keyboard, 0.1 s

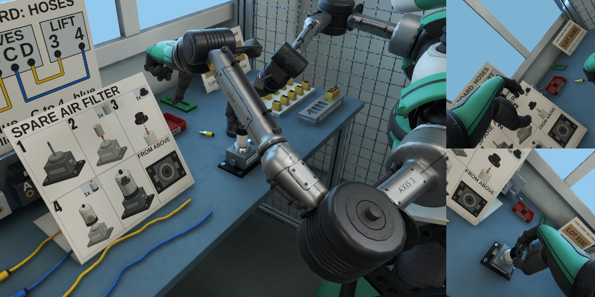R 42 509 844, -1 100 0, -82 -1 58, 20, tips 15 29 124, 24 64 125, 6 65 125, -10 43 56, -22 42 51. L -113 336 717, -31 90 29, 39 40 -83, 50, tips 15 -14 125, 23 -79 126, 6 -79 125, -10 -40 66, -21 -39 59. Base. Camera 627, -1 56 83, 100 1 0

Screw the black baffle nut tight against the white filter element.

R> s1 q11 z19 thumb 0 -6 0 index 0 6 0 middle 0 6 0 ring 0 -1 2 little 0 -2 2 L> x1
